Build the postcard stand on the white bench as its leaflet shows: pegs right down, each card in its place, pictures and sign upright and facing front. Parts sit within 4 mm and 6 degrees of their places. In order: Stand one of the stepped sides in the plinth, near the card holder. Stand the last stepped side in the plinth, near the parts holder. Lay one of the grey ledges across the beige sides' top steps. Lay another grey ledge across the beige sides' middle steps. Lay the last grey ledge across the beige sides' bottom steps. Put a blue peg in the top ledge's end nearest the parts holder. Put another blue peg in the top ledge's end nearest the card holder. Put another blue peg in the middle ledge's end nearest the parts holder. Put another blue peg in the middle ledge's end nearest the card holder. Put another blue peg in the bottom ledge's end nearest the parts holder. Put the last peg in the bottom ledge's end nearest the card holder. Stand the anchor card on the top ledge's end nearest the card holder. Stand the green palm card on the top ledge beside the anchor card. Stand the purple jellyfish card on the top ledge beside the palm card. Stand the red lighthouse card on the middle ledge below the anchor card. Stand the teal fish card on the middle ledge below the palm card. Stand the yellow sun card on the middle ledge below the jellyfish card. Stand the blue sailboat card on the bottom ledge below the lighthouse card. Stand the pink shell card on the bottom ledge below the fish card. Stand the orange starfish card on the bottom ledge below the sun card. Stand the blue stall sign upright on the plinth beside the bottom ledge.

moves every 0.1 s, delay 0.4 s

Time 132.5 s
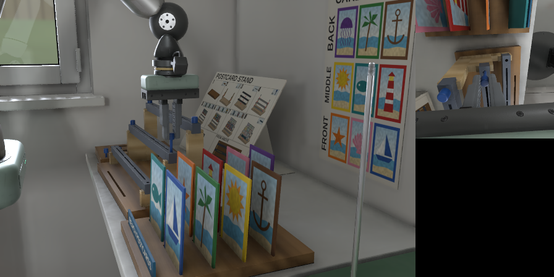C513 R486548458500600500408500460012e415434457

R500505500
R501506500
R500506500
R500505500
R500505500
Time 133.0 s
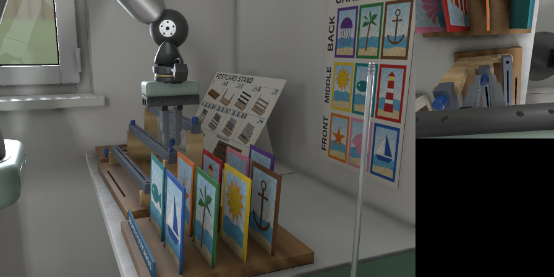C513 R486551458500600500408500460012e417435457

R500505500
R500503500
hold
hold
R500501500500500500514
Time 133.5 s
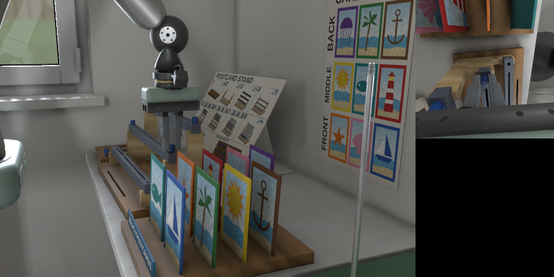C513 R486554457500600500408500460012e419435457

hold
hold
hold
R500494500
R500485501
R496482507
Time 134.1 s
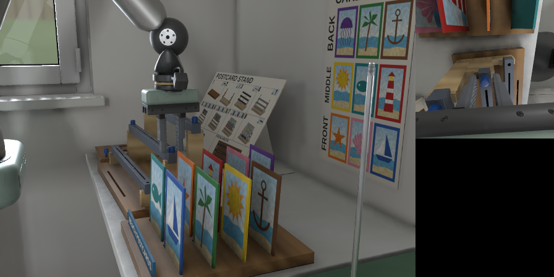C513 R486555457500600500408500460026e419436457

R489486518
R481491529
R474495537
R471499541
R470501541500501500500
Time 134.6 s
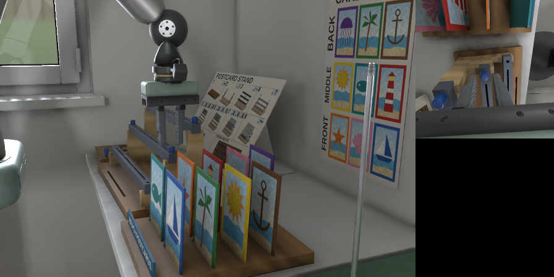C513 R485549460500600500408500460026e414433459

R469502541
R468502541
R469502541501501501500
R469503541
R470504541500501500500
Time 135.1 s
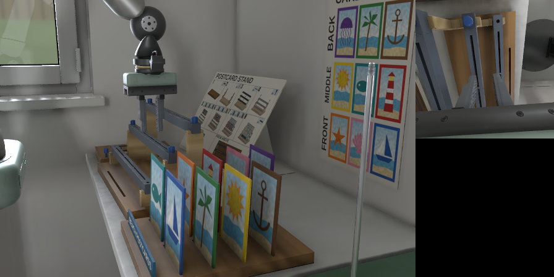C513 R470548481500600499408500461026e403429465

R470504542
R472505543
R473506544501501500500
R476508545
R478510545500501501500
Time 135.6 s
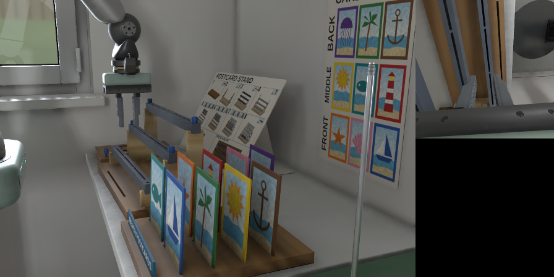C513 R453549504500600499408500462026e397428470

R483514546500501501500
R488517547e523513526
R494522543
R502528537
R505529528
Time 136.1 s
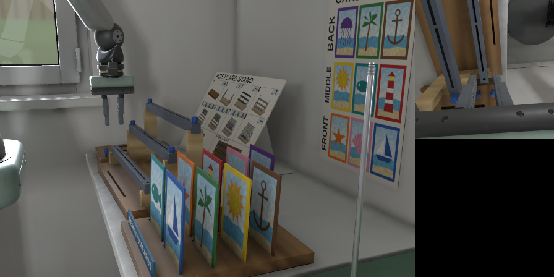C513 R439554528500600499407500464026e402431480

R504525514501501500500
R502517504
hold
hold
hold
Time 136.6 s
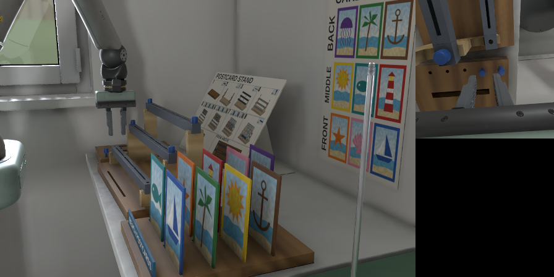C513 R438568548500600499407499464026e414440496

hold
R500508500
R500516500
R500517500
R500513500
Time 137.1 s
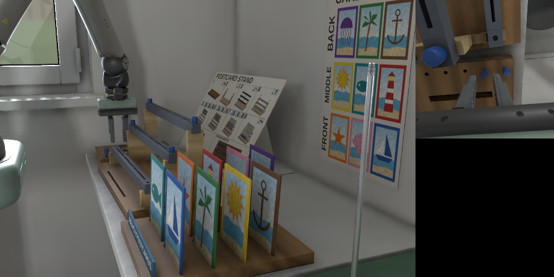C513 R438571548500600500407500464026e415441497

R500507500500500499500
hold
hold
R500500500
R500500500500500500474
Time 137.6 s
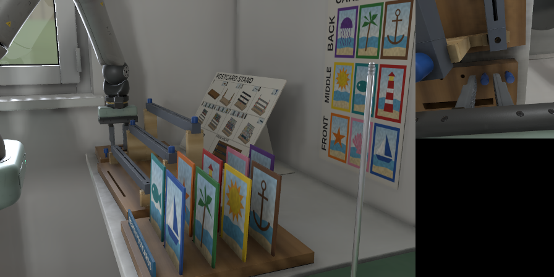C513 R438578548500600500407500464026e417444501

hold
hold
hold
R500499500
R500490500
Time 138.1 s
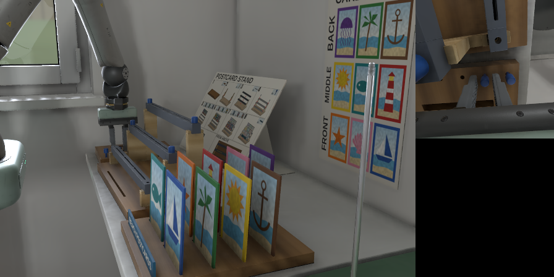C513 R438578548500600500407500464012e417444501

R500479499
R499470494500499500500
R499466487500498500500
R498466477500497501500
R499470469499497501500
R503480469499498500500
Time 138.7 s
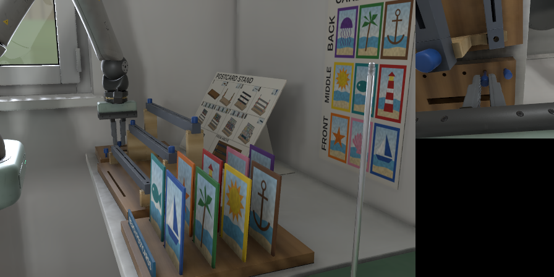C513 R438569547501600500407501464012e413440496

R505492474500498500500
R505503484e502498491
R502508493
R501506499
hold
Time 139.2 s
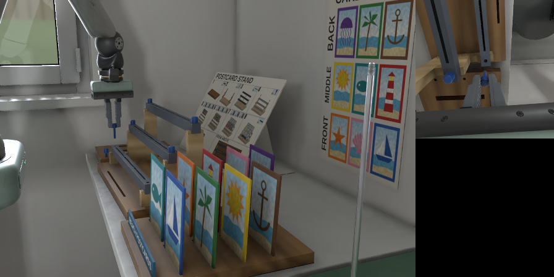C513 R438556533500600500409500459012e403432481

hold
hold
R500502500
R499504501
R498505502
R499505501
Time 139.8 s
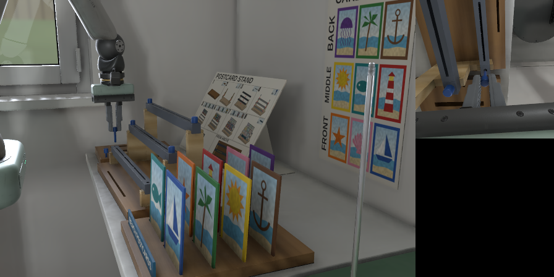C513 R439558531500600500409500459012e405432481

R500505501
R500505500
R500505500
R500506500
R500506500
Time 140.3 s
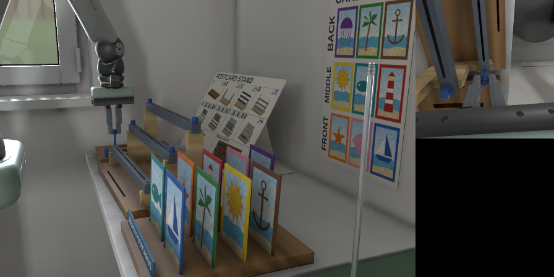C513 R439561532500600500409500459012e407433483

R500506500
R500505500
R500505500
R500505500
R500506500
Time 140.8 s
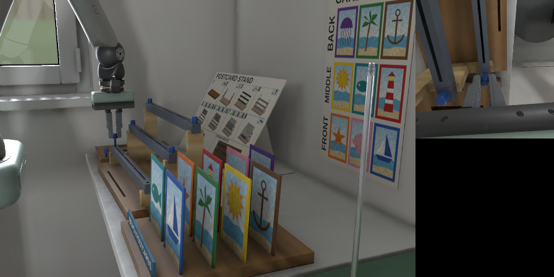C513 R439564532500600500409500459012e409434484

R500506500
R500505500
R500505500
R500506500
R500505500
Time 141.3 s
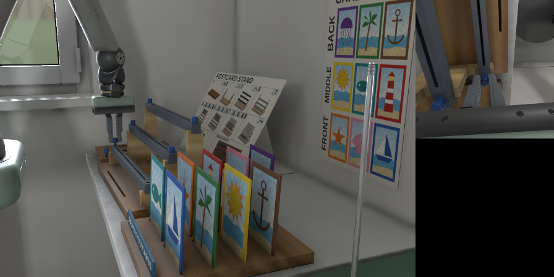C513 R439567532500600500409500459012e411435486

R500503500
hold
hold
R500501500500500500515
R500501500500500500514
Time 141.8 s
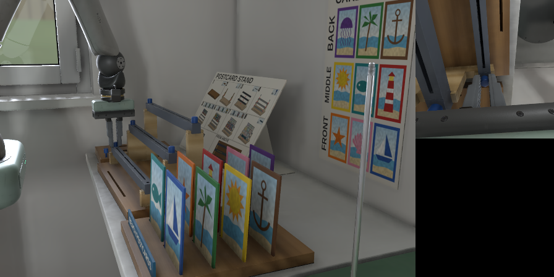C513 R439570532500600500409500459012e412436488

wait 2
R500497500
R500488500
R497483504500501500500
R489486514500502500500
R482494524500502500500
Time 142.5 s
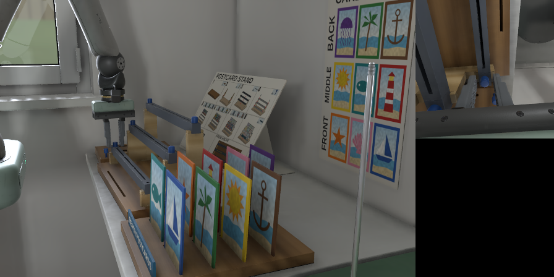C513 R439570532500600500409500459026e412436488

R478504528500503500500
R480512526500503500500
R488517516500502500500
R496516506e510508511
Re508505504
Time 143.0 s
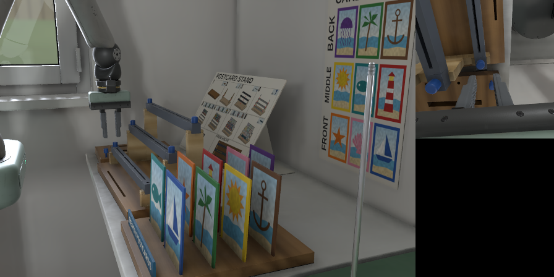C513 R433564539500600500408501462026e407435490

R500502500
R499500500500500500500
R500500500
hold
hold
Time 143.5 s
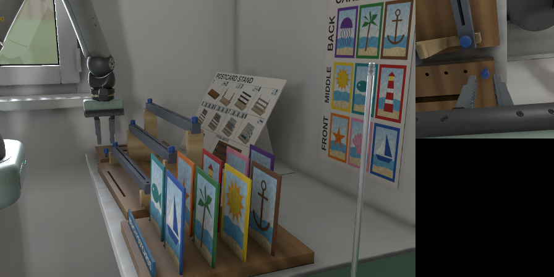C513 R429571545500600500407500464026e410438496

R500507500
R500515500
R499517500
R499513500
R500507500
hold
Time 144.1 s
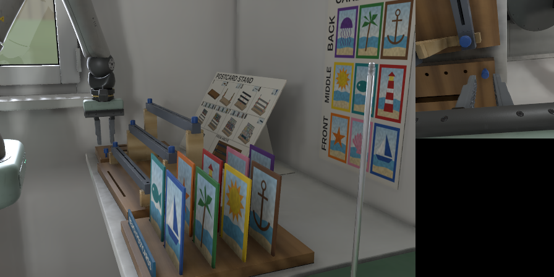C513 R429573545500600500407500464026e411440498

R500500500
hold
R500500500500500500474
hold
hold
hold
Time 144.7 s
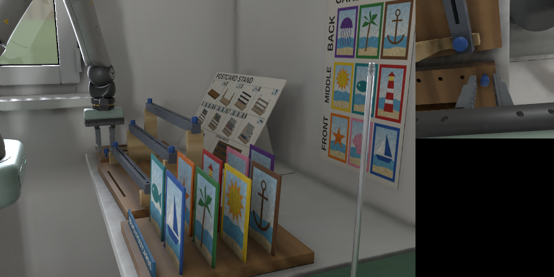C513 R428578545500600500407500464026e413442500

R500498500
R500489500
R500477499
R503466493
R507461485
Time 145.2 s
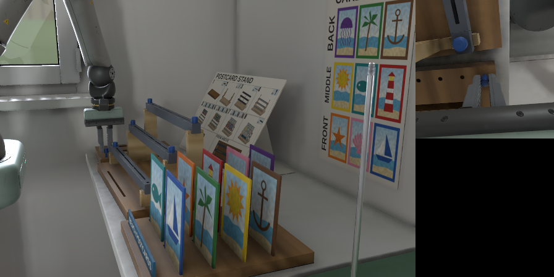C513 R428577545500600500407500464012e412441500

R511463474
R515468465500499501500
R519474459
R520479455
R521484454499499500500
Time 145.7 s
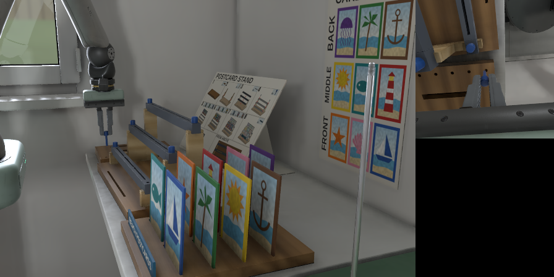C513 R431560538501600500407501464012e404432486

R522488453
R523492453
R523495452499499500500
R524497452
R524498453
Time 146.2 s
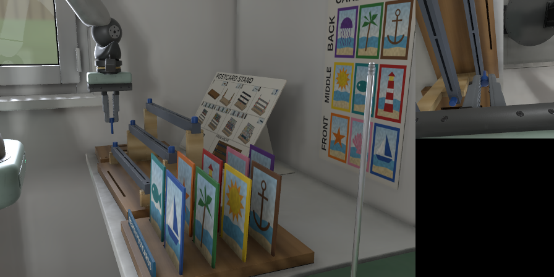C513 R443549514500600501407500462012e394427471

R524500453500499500500
R524503452
R524506452499499499500
R523507453499499499500
R523509454
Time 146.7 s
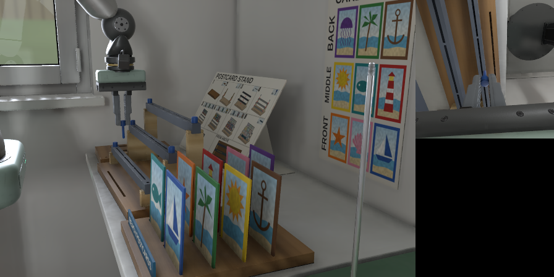C513 R456547487499600500408500461012e394427465

R523512455
R521514460e525509485
R517514467500499500500
R511514479
R505513491
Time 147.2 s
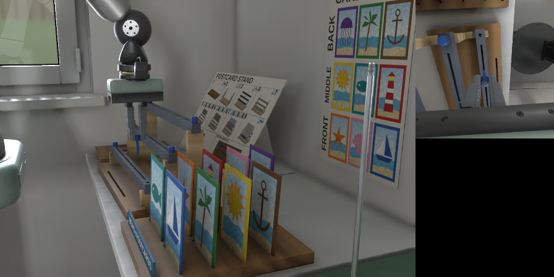C513 R469552462500600500408500460012e405429461

R502508497
hold
hold
hold
R499501501
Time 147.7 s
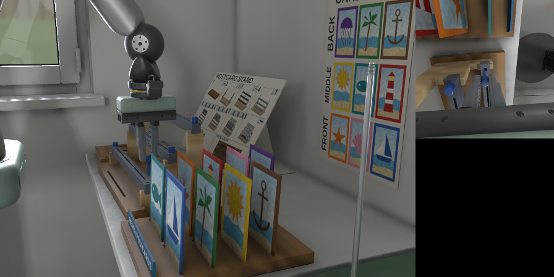C513 R475559451500600500409500459012e414433456

R499503502
R498504502
R498505501
R499506501
R500506500
R500506500
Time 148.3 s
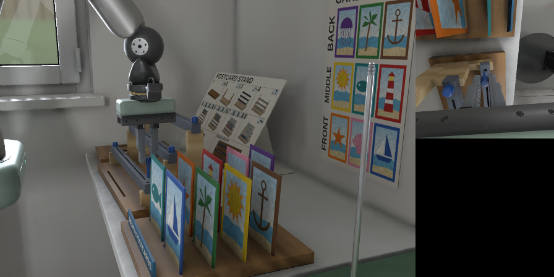C513 R474560452500600500409500459012e414433456

R500505500
R501505500
R501505500
R500506500
R500506500
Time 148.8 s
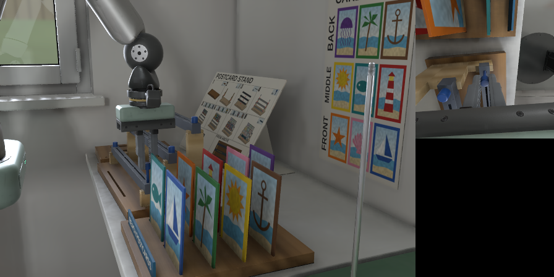C513 R474563452500600500409500459012e417434456

R500505500
R500505500
R500506500
R500506500
R500505500
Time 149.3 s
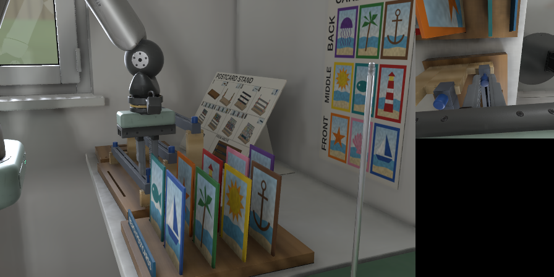C513 R474566452500600500409500459012e419436456

R500505500
R500505500
R500504500
hold
hold
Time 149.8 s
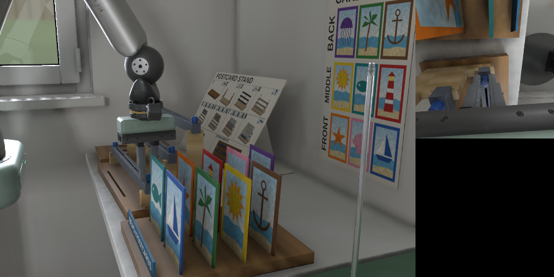C513 R474569452500600500409500459012e421437455

R500501500500500500523
hold
hold
hold
R501496500
R501483499
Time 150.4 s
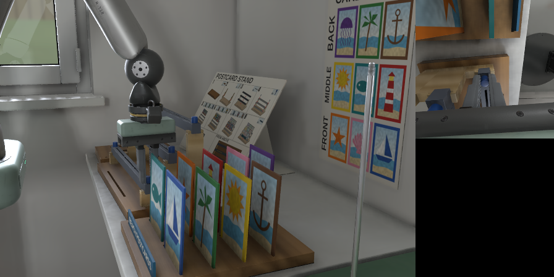C513 R474570452500600500409500459033e422437455

R500470495
R502462486
R506461475500501500500
R513465467
R520472463
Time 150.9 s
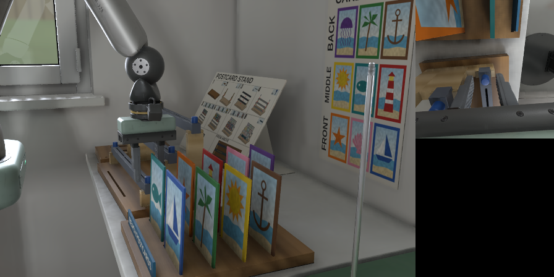C513 R475565452500600500409500459035e417434456

R529479462500501500500
R535484463500502500500
R540489467
R543492470500501500500
R545495473
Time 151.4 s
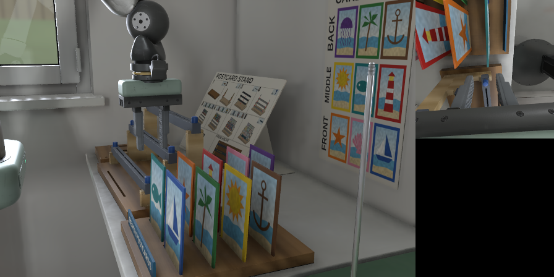C513 R482546436500600500408500460035e413433451

R547497476499501500500
R549498480
R548501482500501499500e534532485
R543504485500501499500e531532486
R535508490e526529490
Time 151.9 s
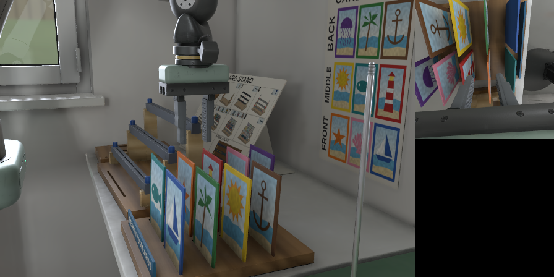C513 R505541419500600501407500462035e430444444

R522512495
R509513497
R502507499
hold
hold
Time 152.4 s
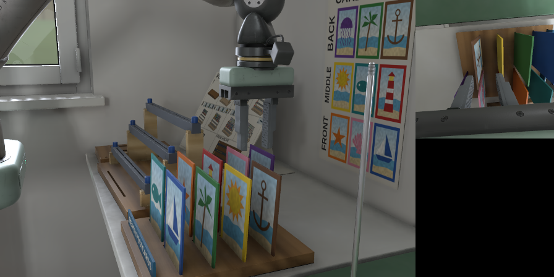C513 R528543411499600500407499463035e446460438

R500509500
R500518500500501500500
R499519500
R499515500
R500509500
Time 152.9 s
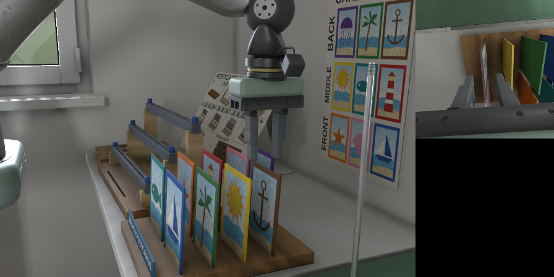C513 R529546411500600500407500464035e447461438

hold
hold
hold
R500500499500500500465
hold
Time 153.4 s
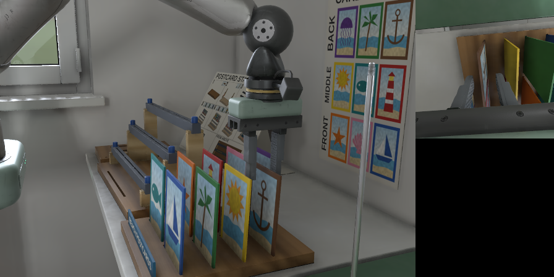C513 R529554411500600500407500464035e449463437

R500500500
hold
R500498501
R500488500
R499475500
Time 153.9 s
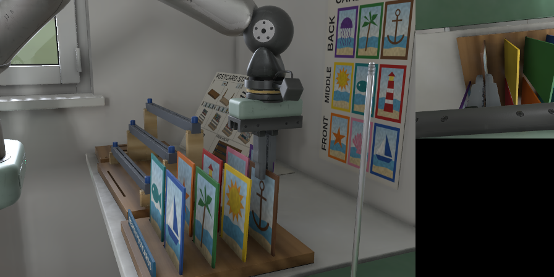C513 R529554411500600500407500464002e449463437

R495462500500500499500
R490453501
R486450508499499500500
R485453517498499500500
R484456525
R483459531499499500500
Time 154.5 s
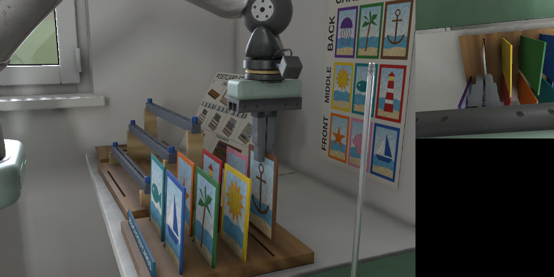C513 R527541411500600500407500464002e443457439

R483463535499499500500
R482467539499499501500
R483472541499499501500
R482475544498499500500
R482478546
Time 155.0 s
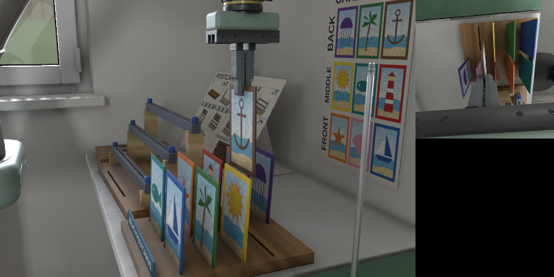C513 R518516423501600497407500463002e430443449

R481481547499499500500
R481485547499499500500
R480489548499499500500
R478494548
R478498548499499500500
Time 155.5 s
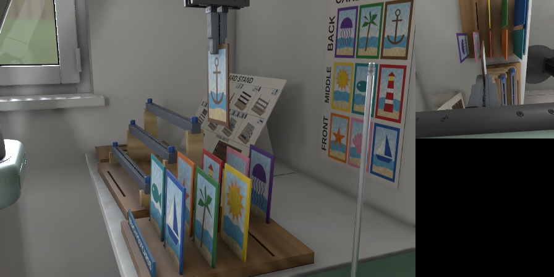C513 R508502447502600494408499461002e416434459

R478504543
R480511536
R487515522500500501500
R494515510
R498510503500500500500
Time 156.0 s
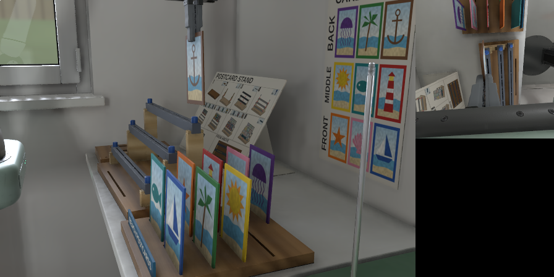C513 R496498473502600492409499460002e405430465

hold
hold
hold
hold
R500502499499500500500
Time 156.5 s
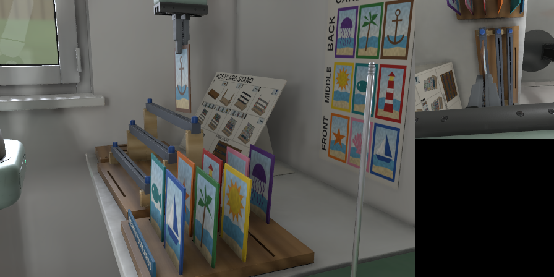C513 R491504482502600491409498460002e403429466

R500505499
R500506500
R500506500
R499504501
R499503502
R500503501501500500500
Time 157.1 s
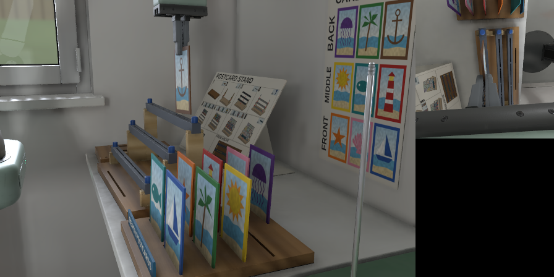C513 R491506481502600491409498460002e404429466

R501504499502500501500
R501504497502500501500
R501503497502500501500
R502503497503500501500
R502503496503500501500
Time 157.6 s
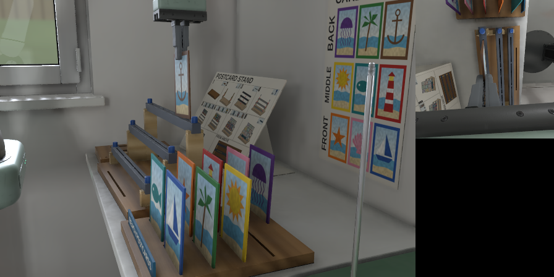C513 R491508482502600492409498460002e404429466

R502504497502500501500
R501504497502500501500
R502503497502500501500
R501502498
hold
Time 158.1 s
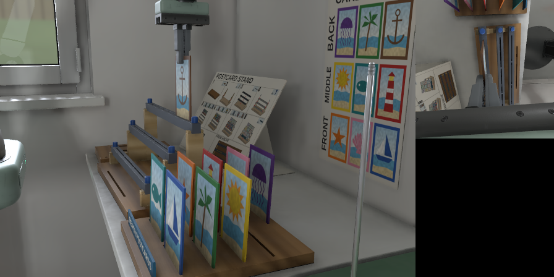C513 R492510480499600496409498459002e406430466

hold
R500501500499500499533
hold
R500501500
R500500500500500500500
